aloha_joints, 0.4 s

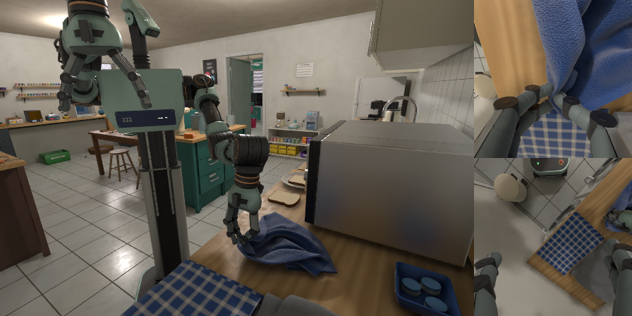R joints 105 -23 11 6 -115 -65, 624 13 1330, 0 0 -100, 0 100 0, 126, tips 0 -75 146, 12 74 147, -12 74 147. L joints 45 7 61 13 -107 -142, 633 271 980, 0 -13 -99, 77 63 -8, 0, tips 0 9 147, 12 -7 148, -12 -6 147. Torso joints 805. Camera 1132 167 1347, -94 19 -29, 21 98 -3
[0.792, 0.127, 1.069, 0.228, -1.862, -2.473, 0.00, 0.000, 0.009, 0.147, 0.012, -0.007, 0.148, -0.012, -0.006, 0.147, 1.838, -0.404, 0.189, 0.113, -2.003, -1.133, 1.00, 0.000, -0.075, 0.146, 0.012, 0.074, 0.147, -0.012, 0.074, 0.147, 0.805]

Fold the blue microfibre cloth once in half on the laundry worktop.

[0.851, 0.113, 0.931, 0.293, -1.846, -2.738, 0.00, 0.000, -0.003, 0.141, 0.012, 0.003, 0.143, -0.012, 0.003, 0.143, 1.839, -0.404, 0.188, 0.113, -2.003, -1.133, 1.00, 0.000, -0.075, 0.146, 0.012, 0.074, 0.147, -0.012, 0.074, 0.147, 0.805]
